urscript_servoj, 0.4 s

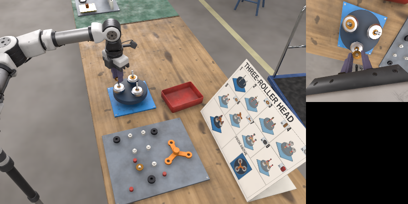R joints -98 95 84 91 85 95 142, 575 438 135, 0 0 -100, 71 -70 0, 25. Torso joints 631. Base. Camera 706 -386 842, 2 69 -72, 100 -2 1
servoj([-1.7173, 1.6620, 1.4698, 1.5887, 1.4804, 1.6650, 2.4728])
rq_move(196)
set_torso([0.631])
set_base([0.000, 0.000, 0.0000])

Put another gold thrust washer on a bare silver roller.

servoj([-1.7219, 1.6247, 1.5086, 1.6023, 1.5182, 1.6258, 2.4693])
rq_move(217)
